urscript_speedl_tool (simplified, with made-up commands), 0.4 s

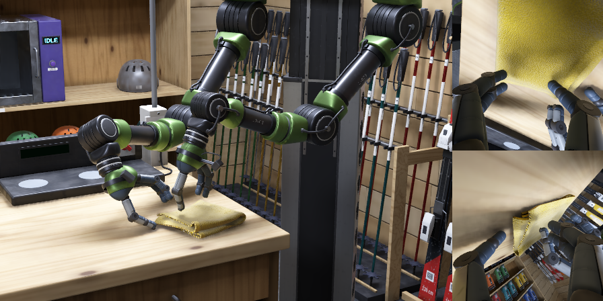R -165 620 1739, 75 65 13, 34 -54 77, 69, tips 0 -45 146, 12 41 146, -12 41 146. L -84 608 1791, -2 98 21, -58 16 -80, 66, tips 0 42 146, 12 -41 147, -12 -41 147. Camera 1561, 0 26 97, 100 0 0

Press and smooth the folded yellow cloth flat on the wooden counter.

right: speedl(in_tool([-0.056, -0.010, 0.044, 0.00, 0.00, 0.00]), a=5)
right: rq_move(119)
right: set_thumb([0.000, 0.009, -0.001])
right: set_index([0.000, 0.000, 0.000])
right: set_middle([0.000, 0.000, 0.000])
left: speedl(in_tool([-0.062, -0.167, 0.042, -0.16, 0.31, 0.01]), a=5)
left: rq_move(121)
left: set_thumb([0.000, 0.000, 0.000])
left: set_index([0.000, 0.000, 0.000])
left: set_middle([0.000, 0.000, 0.000])
